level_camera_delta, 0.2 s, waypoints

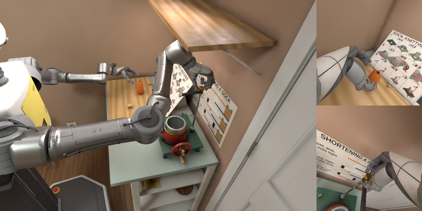R 229 518 735, 14 99 -1, 99 -14 5, 27, tips 15 28 135, 26 71 135, 7 71 134, -11 45 64. L -146 764 1165, 78 57 -23, -29 0 -96, 68, tips 12 -9 133, 26 -93 135, 7 -93 135, -11 -43 71. Base. Camera 898, 3 66 75, 100 -4 0

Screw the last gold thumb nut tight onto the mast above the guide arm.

R501501497500440501501t500500500i500500500m500501501r500499504 L501499499500500500499t500500500i500500500m500500500r500500500 B500500500
